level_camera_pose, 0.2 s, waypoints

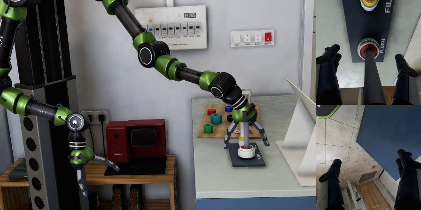R -251 666 1458, 55 83 -4, 78 -50 38, 126, tips 0 -75 146, 12 74 147, -12 74 147. L 294 552 1468, 5 100 -1, 99 -5 -15, 126, tips 0 74 146, 12 -73 147, -12 -73 147. Base. Camera 1500, -1 26 97, 100 5 0
R437667615555583496578450538126t500500500i500500500m500500500 L574638617505600499599495485126t500500500i500500500m500500500 B500500500

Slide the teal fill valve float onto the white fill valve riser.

R437667614 L574637617505600499599495485120t500492500i500507500m500508500
